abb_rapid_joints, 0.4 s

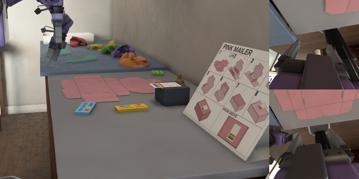R joints 155 -10 49 108 -2 -57 75, 354 54 230, 0 0 -100, 0 -100 0, 94. L joints 125 50 35 125 -43 -82 55, 328 228 107, -36 4 -93, -37 -92 11, 94. Torso joints 754. Base. Camera 228 -1653 401, 28 93 -24, 96 -29 1
T_ROB_R: MoveAbsJ [154.5,-9.6,48.7,108.1,-2.0,-57.4,74.8], vmax, fine, tool0;
T_ROB_R: g_MoveTo 94.0;
T_ROB_L: MoveAbsJ [124.7,49.8,35.4,124.6,-43.0,-82.2,54.6], vmax, fine, tool0;
T_ROB_L: g_MoveTo 94.0;
Set_torso [754.4];
Set_base [0.0,0.0,0.0];

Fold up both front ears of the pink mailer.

T_ROB_R: MoveAbsJ [154.5,-9.6,48.7,108.1,-2.0,-57.3,74.8], vmax, fine, tool0;
T_ROB_L: MoveAbsJ [115.8,65.4,49.5,124.1,-63.0,-85.1,73.3], vmax, fine, tool0;
